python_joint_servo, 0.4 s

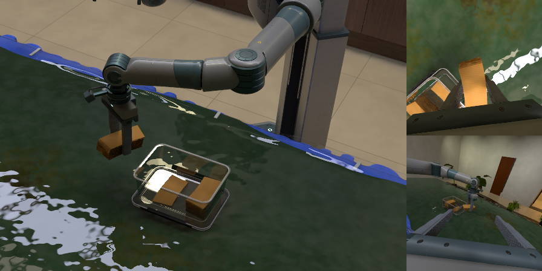R joints 50 20 -21 114 -99 75 -18, 616 8 1101, 24 93 -29, 97 -23 7, 128. L joints 90 49 -93 74 -89 86 42, 699 428 861, 0 0 -100, 29 -96 0, 58. Torso joints 631. Camera 968 1912 2137, -25 -73 -64, -95 29 5
right.servo_j([0.872, 0.351, -0.362, 1.986, -1.724, 1.307, -0.312])
right.gripper.move(0.128)
left.servo_j([1.564, 0.855, -1.627, 1.294, -1.558, 1.505, 0.734])
left.gripper.move(0.058)
torso.move(0.631)

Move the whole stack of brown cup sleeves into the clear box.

left.servo_j([1.606, 1.047, -1.614, 1.457, -1.551, 1.559, 0.972])
left.gripper.move(0.049)
